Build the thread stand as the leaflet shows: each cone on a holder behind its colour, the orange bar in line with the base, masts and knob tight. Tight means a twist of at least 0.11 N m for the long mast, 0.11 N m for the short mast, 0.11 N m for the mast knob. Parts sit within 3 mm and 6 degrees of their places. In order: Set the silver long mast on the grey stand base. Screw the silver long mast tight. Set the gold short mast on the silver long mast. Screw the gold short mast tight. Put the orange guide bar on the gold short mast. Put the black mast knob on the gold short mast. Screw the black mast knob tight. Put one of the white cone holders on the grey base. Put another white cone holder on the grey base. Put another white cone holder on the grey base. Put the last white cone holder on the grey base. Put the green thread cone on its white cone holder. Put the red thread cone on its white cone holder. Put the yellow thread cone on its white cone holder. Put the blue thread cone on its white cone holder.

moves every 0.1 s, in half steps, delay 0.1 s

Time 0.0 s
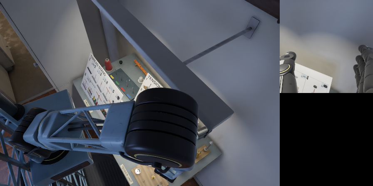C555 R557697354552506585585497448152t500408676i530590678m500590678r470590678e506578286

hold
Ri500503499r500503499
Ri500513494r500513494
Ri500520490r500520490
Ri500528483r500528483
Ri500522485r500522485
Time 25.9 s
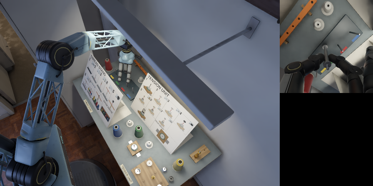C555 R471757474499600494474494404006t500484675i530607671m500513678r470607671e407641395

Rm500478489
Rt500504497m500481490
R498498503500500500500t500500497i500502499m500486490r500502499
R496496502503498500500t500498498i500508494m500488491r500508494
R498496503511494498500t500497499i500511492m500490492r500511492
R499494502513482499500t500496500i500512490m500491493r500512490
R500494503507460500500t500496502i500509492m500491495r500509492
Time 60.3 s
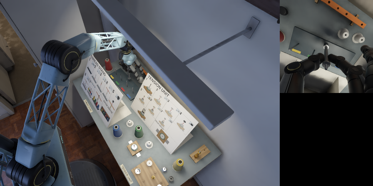C555 R471757474500600500585500447005t500484675i530595676m500513678r470595676e417635386

R499496502500530500500
R499498502500530500500
R499496502500528500500
R499496502500528500500
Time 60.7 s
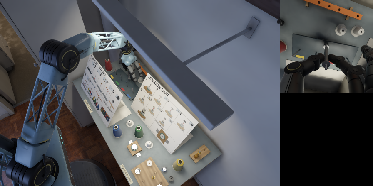C555 R471757474500600499569500427005t500484675i530595676m500513678r470595676e415636388

R499496502503528500500
R500496503503518500500
R500496503500506500500
hold
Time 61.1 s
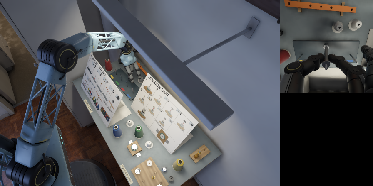C555 R471757474500600500556500417005t500484675i530595676m500513678r470595676e413636389

hold
R499496502502512501500
R499496502502524501500
R498496503501528498500
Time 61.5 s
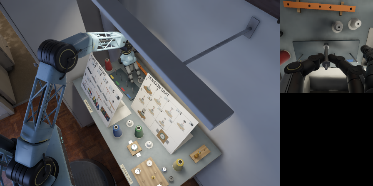C555 R471757474500600500553500415005t500484675i530595676m500513678r470595676e413636389

R498496503501530498500
R500496503500530500500
R500496503500530500500
R499496502500530500500
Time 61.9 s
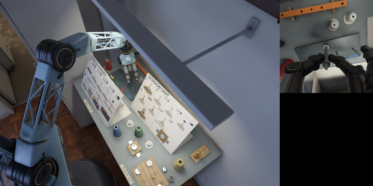C555 R471757474500600500533500406005t500484675i530595676m500513678r470595676e411636390

R499496502502528501500
R500496503502516501500
hold
R499496502501500498500
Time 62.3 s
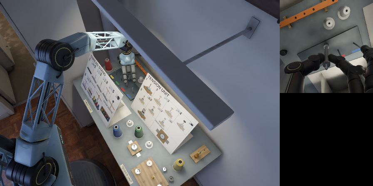C555 R471757474500600500514500401005t500485675i530595676m500513678r470595676e409637391

hold
hold
R500496503500512500500
R500496503500524500500
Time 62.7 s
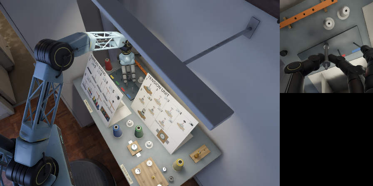C555 R471757474500600500514500401005t500484675i530595676m500513678r470595676e409637391

R498496503502528501500
R499496502502530501500
R500496503500530500500t500517492m500469484r500499500
R499496504500530500500
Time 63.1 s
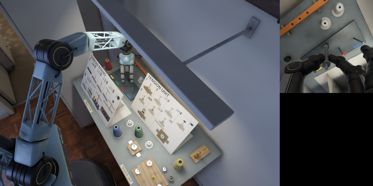C555 R471757474500600500494500400005t500485675i530595676m500513678r470595676e407637392

R499496502501530498500
R499496502501528498500
R498496503500516500500
R500496503502506501500
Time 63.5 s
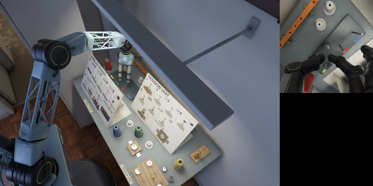C555 R471757474500600499470499405005t500485675i530595676m500513678r470594676e404638394

hold
hold
R500500500500500500500
hold
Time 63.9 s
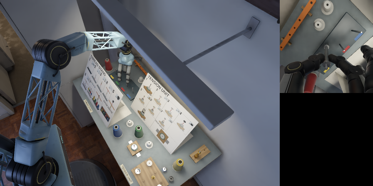C555 R471757474500600500469500405005t500485675i530595676m500513678r470594676e405638394

hold
hold
R500500500500500500500
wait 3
Rm500470484
R499498502t500508497m500485494
R498496503t500499500m500499500
R498496503501496498500m500501500
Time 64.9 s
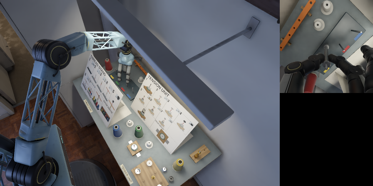C555 R471757474500600499468499405006t500484675i530595676m500514678r470594676e405638394

R499496502501490498500
R499498502500470500500t500499500m500499499
R502500501500448500500t500498500i500502499m500500499r500502499
R503500500500428500500t500496500m500502499
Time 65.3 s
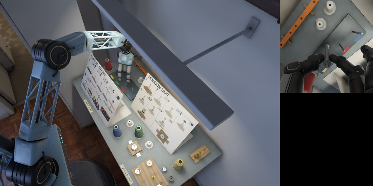C555 R471757474500600500478500402010t500483675i530595676m500517679r470594676e405638393

R501500498500414500500t500497500m500502499
R500500500500408500500
R500500500499406502500
R501498498499406502500t500499500i500513493m500501500r500513493
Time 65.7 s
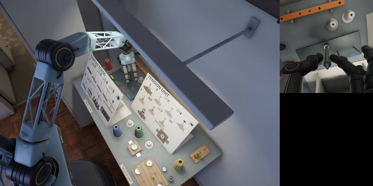C555 R471757474501600500545499411016t500480675i530597675m500519678r470596675e412636389

R501500498502406501500i500520488r500517491
R498500499502408501500t500498500i500520488r500521487
R498500499500406500500i500516489r500517488
R500500500500404500500i500509493r500512491
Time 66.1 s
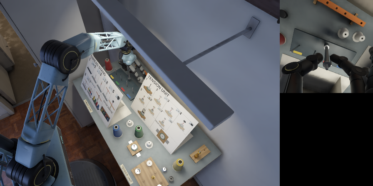C555 R471757474500600500588500452017t500479675i530614665m500520678r470612667e417635386

R501500498500404500500i500505496
R501498498499404502500i500503497r500503497
R500500500499404502500r500501499
R500500500500404500500
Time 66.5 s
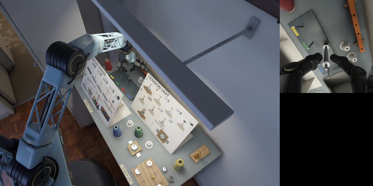C555 R471757474500600500595500530019t500478675i530623658m500520678r470623658e426635382

R500500500500406500500
R498498499500408500500
R500500500500408500500
R500500500500408500500
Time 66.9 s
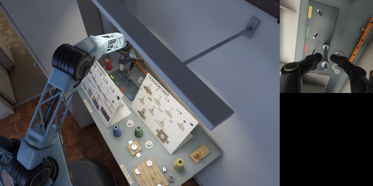C555 R471757474501600500554500584019t500478675i530625657m500520678r470624657e432636378

R500500500499408502500
R500500500499408502500
R501500498500406500500
R500500497500406500500
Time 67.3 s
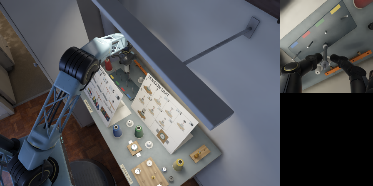C555 R471757474500600500497500600019t500478675i530625657m500520678r470624657e437637376

R498500499500428500500
R500500500500460500500
R500500500500484500500
hold
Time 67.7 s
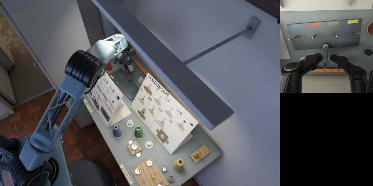C555 R471757474500600500448500585019t500478675i530625657m500520678r470624657e442639373

hold
hold
R500498500500502500500t500501500m500499500
R500498500500504500500t500504500m500496500
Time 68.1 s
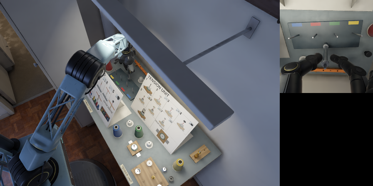C555 R471757474500600500446500584019t500478675i530625657m500520678r470624657e442639373

R500500500500506500500
R500500500500508500500m500496500
R500500500500516500500t500498500m500496500
R500500500500524500500m500496500
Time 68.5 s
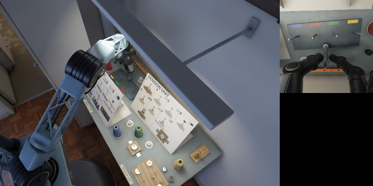C555 R471757474500600500451500587012t500480675i530625657m500516678r470624657e442639374

R500500500500530500500t500498500m500496500
R500498500500532500500m500496500
R501498498500532500500m500496500
R501500498500530500500t500503499i500499501m500495498
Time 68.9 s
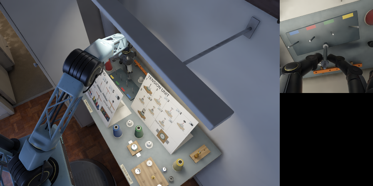C555 R471757474500600500471500596011t500478676i530625657m500512678r470624657e440638375

R501500498500530500500t500511496i500494505m500484492r500494505
R501500498500528500500t500518493i500493506m500473485r500493506
R500498497500518500500t500519492i500492506m500471484r500492506
Ri500492506m500471484r500492506
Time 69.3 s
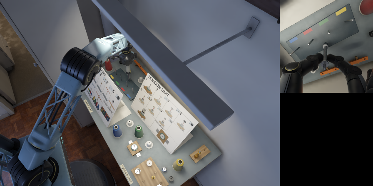C555 R471757474500600500492500600006t500481675i530619661m500510677r470619661e438638376

Rt500518492i500492506r500492506
R500498500500500500500i500492505r500492505
R500498500500502500500i500492505r500492505
R498498499500510500500i500492505r500492505
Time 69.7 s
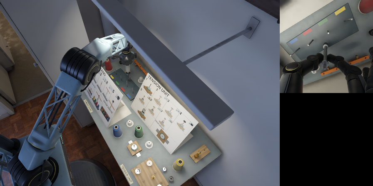C555 R471757474500600500493500600006t500481675i530608669m500510677r470608669e438637376

R498498499500520500500i500492505r500492505
R500498500500524500500i500492505r500492505e497498500
R500498500500526500500i500492504r500492504
R501498498500526500500
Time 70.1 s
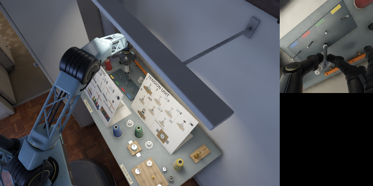C555 R471757474500600500510500600005t500481675i530599675m500510677r470599675e437637376

R498498499500524500500
R498498499500514500500i500497501r500497501
hold
hold
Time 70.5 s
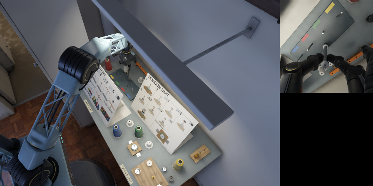C555 R471757474500600500521500598005t500481675i530595676m500510677r470595676e436637377

R498498499500510500500
R498498499500520500500
R498498499500526500500
R498498499500526500500
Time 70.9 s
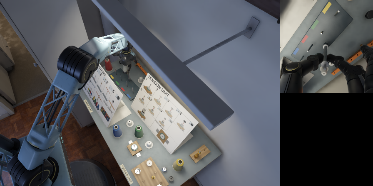C555 R471757474500600500532500595005t500481675i530594676m500510677r470594676e434636377

R498498499500526500500
R498498499500524500500
R498498499500514500500
hold
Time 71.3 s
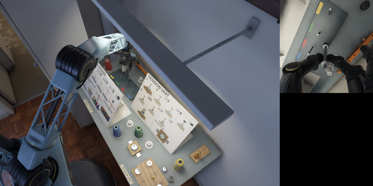C555 R471757474500600500547500588005t500482675i530594676m500510677r470594676e433636378

hold
R497496500500512500500
R497496500500524500500
R497498500500530500500
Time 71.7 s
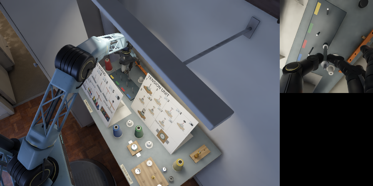C555 R471757474500600500552500585005t500481675i530594676m500510677r470594676e432636378

R498496499500532500500
R498496499500532500500
R497498500500530500500
R497496500500530500500
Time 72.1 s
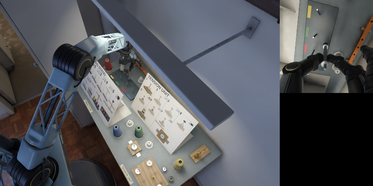C555 R472757474500600500570500571005t500482675i530594676m500510677r470594676e430635379

R497496500500528500500
R497496500500518500500
hold
hold
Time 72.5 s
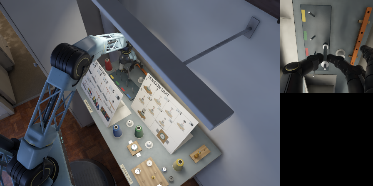C555 R472757474500600500581500559005t500481675i530594676m500510677r470594676e428635380

R497496500500512500500
R497496500500524500500
R497496500500530500500
R497496500500532500500
